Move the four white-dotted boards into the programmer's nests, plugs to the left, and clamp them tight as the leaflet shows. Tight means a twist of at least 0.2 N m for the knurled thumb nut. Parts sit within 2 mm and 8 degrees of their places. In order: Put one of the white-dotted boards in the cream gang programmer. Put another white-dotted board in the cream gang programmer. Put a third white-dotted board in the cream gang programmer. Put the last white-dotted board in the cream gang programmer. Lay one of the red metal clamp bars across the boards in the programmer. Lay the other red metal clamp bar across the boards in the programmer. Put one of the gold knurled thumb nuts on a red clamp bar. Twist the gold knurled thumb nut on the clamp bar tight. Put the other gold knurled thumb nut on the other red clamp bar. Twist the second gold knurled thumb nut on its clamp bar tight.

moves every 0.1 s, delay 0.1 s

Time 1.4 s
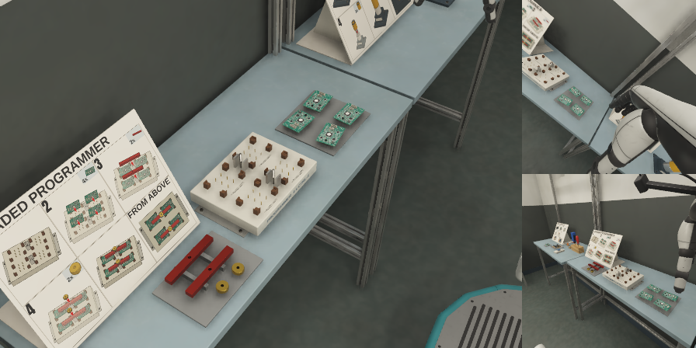C546 R609693570501600500412500548136t521485675i530648677m506649678r482650673l460647646e689634468

hold
B503502500
B509507500
R499500500 B518514500
B527522500
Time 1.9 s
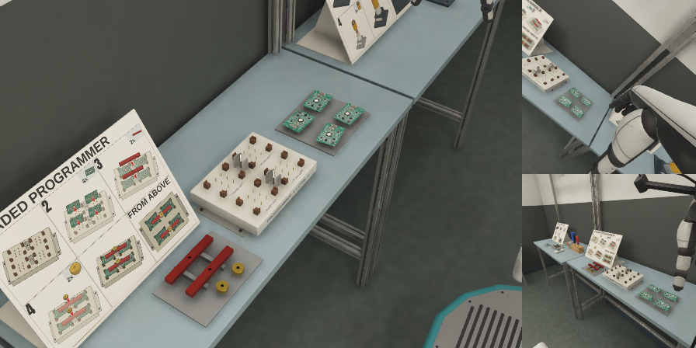C546 R605693570500600500412500548136t521484675i530648677m506649678r482650673l460647646e684634467

B534528500
B541533500
B545536500
B549539500
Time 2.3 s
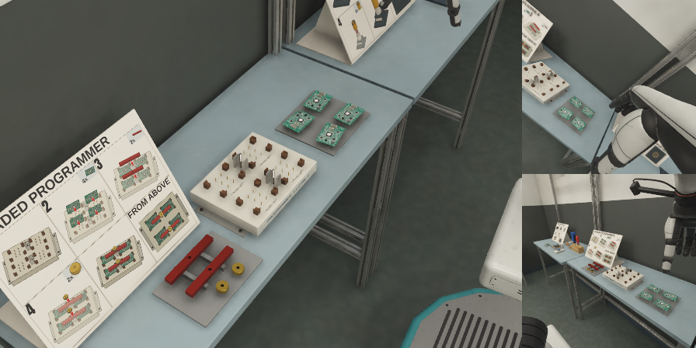C546 R583693566500600500412500548136t521484675i530648677m506649678r482650673l460647646e662634463

B551540500
B549539501
B547538501
B544536500
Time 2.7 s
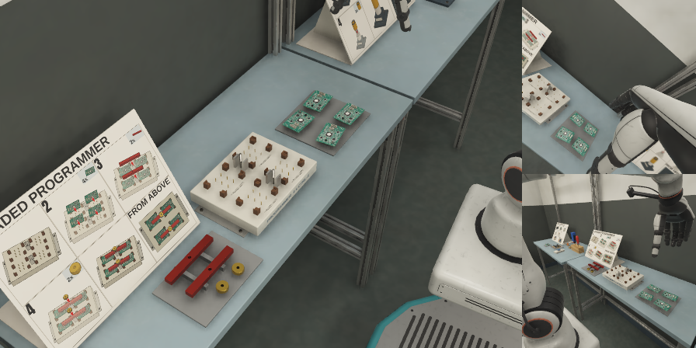C546 R554693561501600500412500548136t521484675i530648677m506649678r482650673l460647646e634634458

B540531500
B534527500
B526521500
B517514500
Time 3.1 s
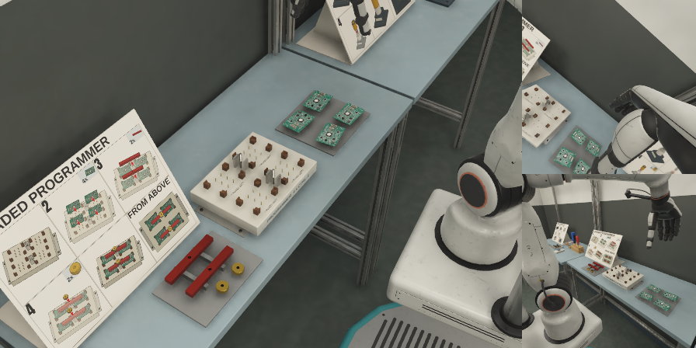C546 R535693557501600500412501548136t521484675i530648677m506649678r482650673l460647646e615634455

B509507500
hold
hold
hold
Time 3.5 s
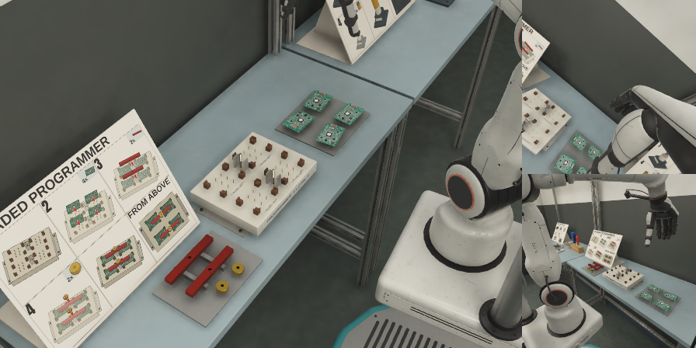C546 R533693557501600500412501548136t521484675i530648677m506649678r482650673l460647646e613634454

hold
hold
R500502500
R500508500e500509500
R501517500e500518500
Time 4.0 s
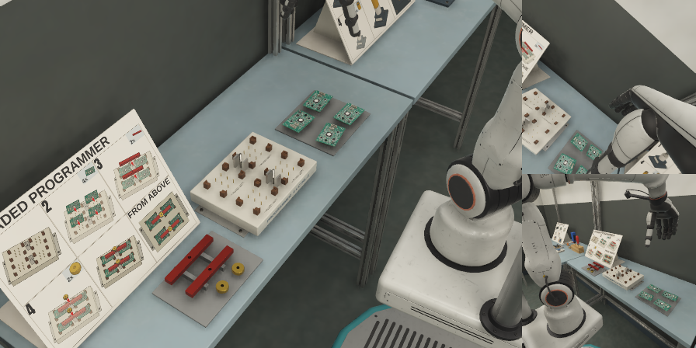C546 R533693557501600500412500548136t521484675i530648677m506649678r482650673l460647646e612635454

R501523499e500522500
R500525500e500521499
R500524500e500521500
R500522500e500521500
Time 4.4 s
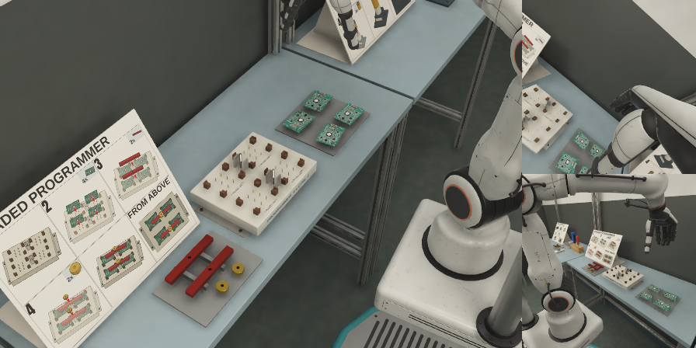C546 R533704557501600500412501548136t521484675i530648677m506649678r482650673l460647646e612645454

R501518500e500520500
R501519499e500520500
R500519500e500520500
R500518500e500520500
